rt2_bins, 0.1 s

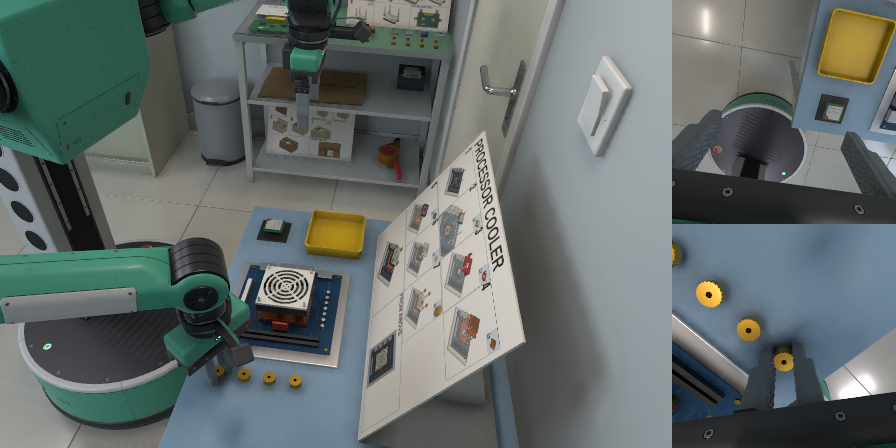R 614 -352 13, 1 0 -100, -31 -95 0, 16. L 559 93 225, 0 0 -100, 26 -97 0, 110. Camera 909 -685 675, -26 71 -66, 93 37 4

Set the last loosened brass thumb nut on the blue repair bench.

0 128 128 128 128 128 128 192 128 128 128 128 128 128 0
